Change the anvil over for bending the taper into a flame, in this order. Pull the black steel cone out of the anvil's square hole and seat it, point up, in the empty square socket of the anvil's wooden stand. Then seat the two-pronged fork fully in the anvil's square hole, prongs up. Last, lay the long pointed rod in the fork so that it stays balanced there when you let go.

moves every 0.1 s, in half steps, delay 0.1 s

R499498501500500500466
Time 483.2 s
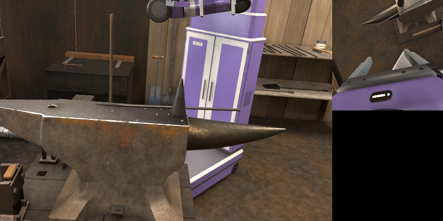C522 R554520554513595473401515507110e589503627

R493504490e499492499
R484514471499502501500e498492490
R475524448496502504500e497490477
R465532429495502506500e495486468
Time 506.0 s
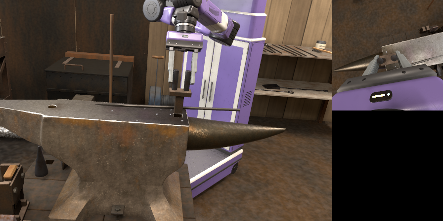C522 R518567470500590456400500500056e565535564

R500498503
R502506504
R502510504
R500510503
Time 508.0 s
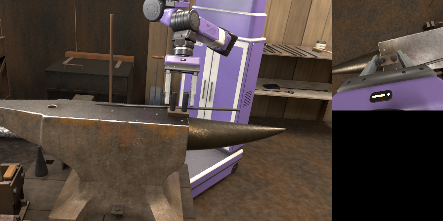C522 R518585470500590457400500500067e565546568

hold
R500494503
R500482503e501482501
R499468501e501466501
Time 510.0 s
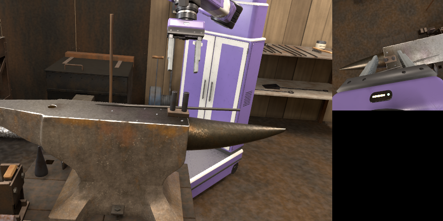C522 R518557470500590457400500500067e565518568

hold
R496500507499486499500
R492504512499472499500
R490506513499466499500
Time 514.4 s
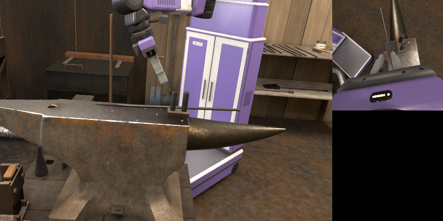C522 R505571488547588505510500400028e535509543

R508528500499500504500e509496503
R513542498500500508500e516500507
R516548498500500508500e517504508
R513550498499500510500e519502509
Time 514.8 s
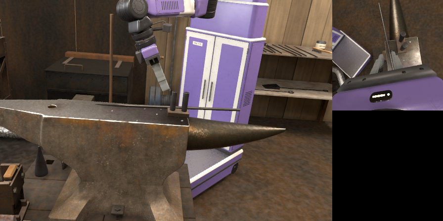C522 R508580487543590505510501400028e538509545

R516550498497500509500e517510511
R514544500499500507500e513518510
R508536500
R504526501499500504500
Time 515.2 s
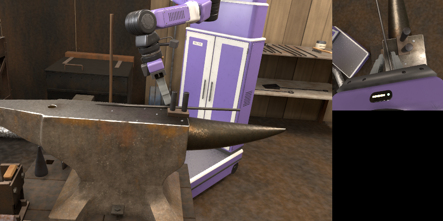C522 R511591487538592504510501401028e540512546

R500520500
R500512500
R499504501
hold
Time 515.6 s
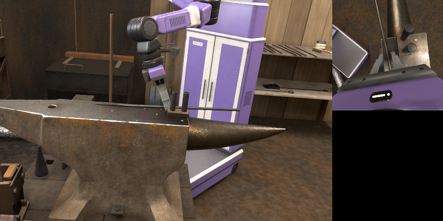C522 R511594486537593504510500401028e541514547

hold
R500500503500500500472
hold
hold
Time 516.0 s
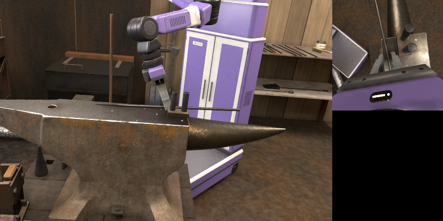C522 R511594486537593504510500400020e541514547

hold
hold
hold
hold
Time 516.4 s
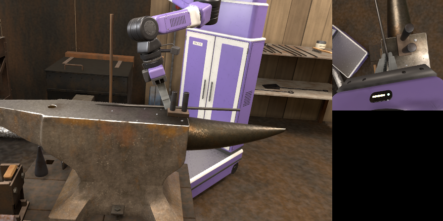C522 R511594486537593504510500400009e541514547

hold
R500486503
R500468503
R499444501
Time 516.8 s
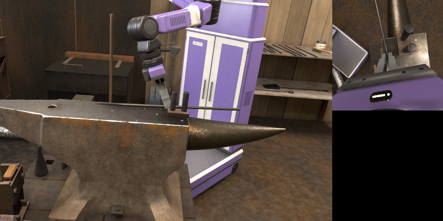C522 R511591486537593504510500401009e541513547

R499424501
R499416501e504476498
R499418501501502499500e501496501
R503434500501508499500e504498501
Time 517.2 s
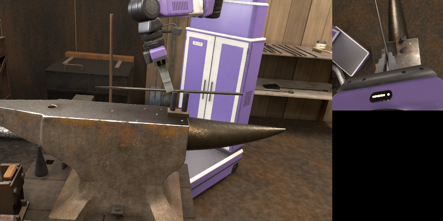C522 R511575486537593504509500400009e543509547

R504452498499518499500e510496504
R506470497499526499500e514498508
R507486496500530500500e517500511
R507496496500534500500
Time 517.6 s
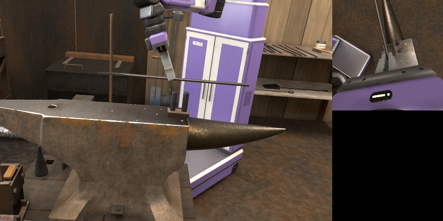C522 R512568485537593497491500400009e546508549

R507496496500534500500
R507496496500532500500
R505498494499532499500e520482511
R504498496499534499500e522478512
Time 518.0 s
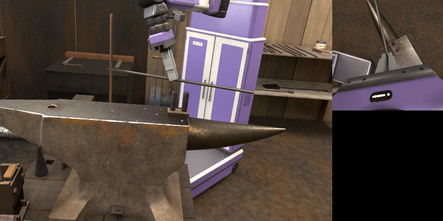C522 R514569484535593487465500406009e551506552

R506496497500534500500
R507496496500532500500
R507496496500532500500
R506496497500534500500
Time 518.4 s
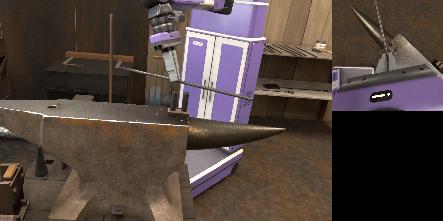C522 R515569482530593478442500419009e556505556

R506496497500534500500
R504496496499532499500
R504496496499532499500e523490519
R503496497500534500500
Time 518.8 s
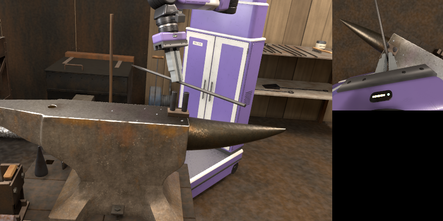C522 R516569481524593471422500437009e561504560

R504496498500534500500
R504496496499532501500
R504496496499532501500
R504496498500534500500
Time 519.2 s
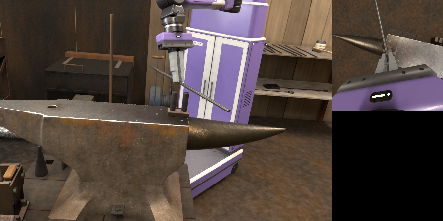C522 R517569480515593466409500460009e566503565

R504496498500534500500
R504496498500532500500
R504496498499532499500
R504496498497532500500
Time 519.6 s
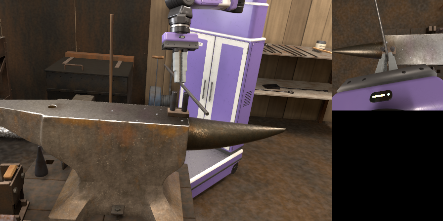C522 R518569479506593463401500485009e570503569

R504496498499528501500e512494514
R501496499500516500500
hold
hold
